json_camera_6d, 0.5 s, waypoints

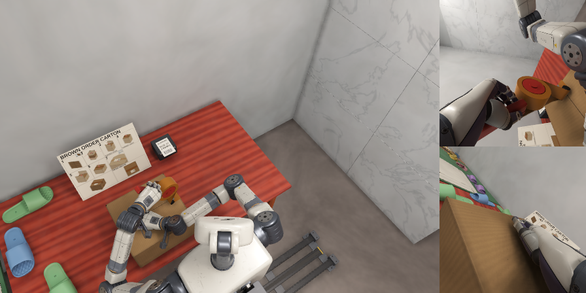R -366 393 1623, -42 40 82, -86 -47 -21, 26, tips 56 104 75, 27 140 100, 5 149 107, -17 142 101, -40 123 85. L -299 201 1462, -23 -19 95, -81 58 -8, 16, tips 19 -30 125, 22 -63 126, 4 -59 125, -12 -54 119, -27 -56 109. Base. Camera 1724, 2 -56 -83
{"right": {"position": [-0.366, 0.393, 1.623], "rotation": [-0.306, 0.786, -0.538, -0.856, -0.474, -0.205], "gripper": 0.026, "thumb": [0.056, 0.104, 0.075], "index": [0.027, 0.140, 0.100], "middle": [0.005, 0.149, 0.107], "ring": [-0.017, 0.142, 0.101], "little": [-0.040, 0.123, 0.085]}, "left": {"position": [-0.299, 0.201, 1.462], "rotation": [0.542, 0.789, 0.288, -0.809, 0.583, -0.077], "gripper": 0.016, "thumb": [0.019, -0.030, 0.125], "index": [0.022, -0.063, 0.126], "middle": [0.004, -0.059, 0.125], "ring": [-0.012, -0.054, 0.119], "little": [-0.027, -0.056, 0.109]}, "base": [0.000, 0.000, 0.000]}

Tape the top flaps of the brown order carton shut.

{"right": {"position": [-0.288, 0.431, 1.594], "rotation": [-0.304, 0.788, -0.535, -0.863, -0.466, -0.196], "gripper": 0.029, "thumb": [0.055, 0.104, 0.074], "index": [0.027, 0.143, 0.097], "middle": [0.005, 0.153, 0.103], "ring": [-0.017, 0.145, 0.098], "little": [-0.040, 0.123, 0.085]}, "left": {"position": [-0.331, 0.220, 1.450], "rotation": [0.531, 0.796, 0.290, -0.814, 0.575, -0.086], "gripper": 0.001, "thumb": [0.016, -0.062, 0.111], "index": [0.021, -0.044, 0.119], "middle": [0.004, -0.054, 0.123], "ring": [-0.011, -0.052, 0.118], "little": [-0.028, -0.056, 0.109]}, "base": [0.000, 0.000, 0.000]}
